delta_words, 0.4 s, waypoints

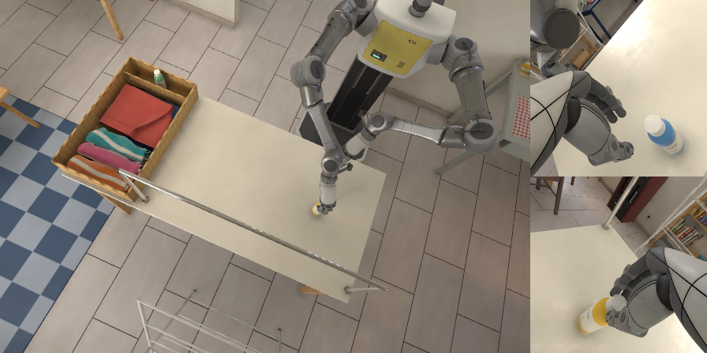R 388 1283 361, 0 100 0, 3 0 -100, 20, tips 16 35 134, 25 70 135, 7 72 135, -11 67 131. L 484 1257 580, 0 100 0, 74 0 67, 38, tips 14 -24 135, 25 -77 136, 7 -78 135, -11 -78 131. Base. Camera 2218, 10 93 34, 99 -10 0

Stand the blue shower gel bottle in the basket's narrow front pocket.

R right 0 close 15t500517495i499490497m500494499r500501500 L left 20 down 5 away 35 open 15t499507499i500492500m500492500r500492500 B500500500
